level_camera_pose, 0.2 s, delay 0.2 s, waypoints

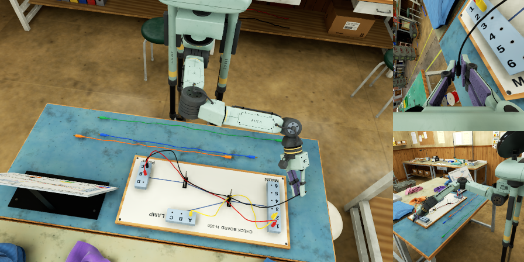R 438 966 422, 23 66 -72, -56 69 45, 11. Base. Camera 1860, 4 82 58, 100 -5 0
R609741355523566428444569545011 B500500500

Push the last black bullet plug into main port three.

R581737350534531411414548484000
